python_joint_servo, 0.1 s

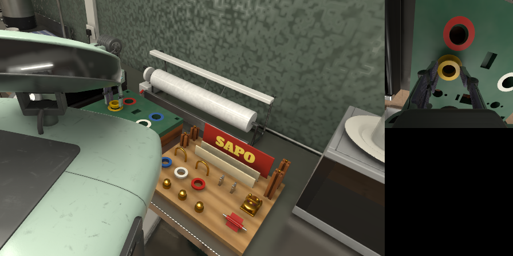R joints -61 106 74 83 -105 -107 -13, 742 164 118, 0 0 -100, -22 -97 0, 47. Torso joints 616. Base. Camera -147 -266 704, 80 7 -59, 16 -98 11
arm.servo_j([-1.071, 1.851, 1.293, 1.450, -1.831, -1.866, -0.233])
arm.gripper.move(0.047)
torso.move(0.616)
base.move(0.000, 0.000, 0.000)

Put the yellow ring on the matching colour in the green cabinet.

arm.servo_j([-1.071, 1.846, 1.295, 1.455, -1.827, -1.863, -0.237])
arm.gripper.move(0.038)
